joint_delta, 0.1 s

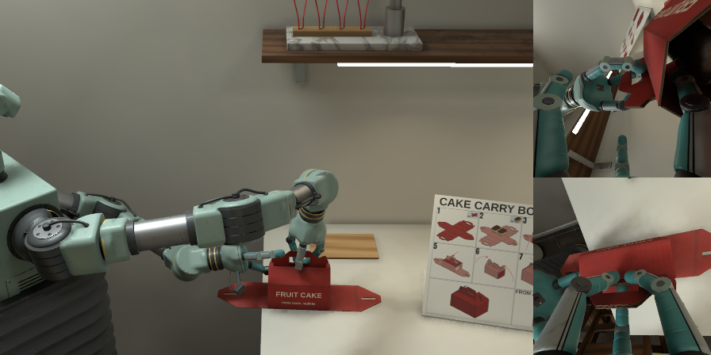R joints 102 43 -116 59 -90 92 -106, 601 -369 106, -1 19 -98, 0 -98 -19, 9, tips 0 -13 147, 11 6 147, -11 6 146. L joints 57 -14 -91 65 -45 -48 122, 570 -328 141, 71 -67 18, 19 -7 -98, 142, tips 0 82 147, 71 -41 146, -72 -41 146. Torso joints 378. Base. Camera -426 -1299 1102, 61 63 -48, 71 -70 0

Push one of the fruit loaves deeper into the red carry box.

R500502500501500499500491t500500500i497503500m504496498 L514552495580521549505499t500501499i500500500m501500500 B500500500
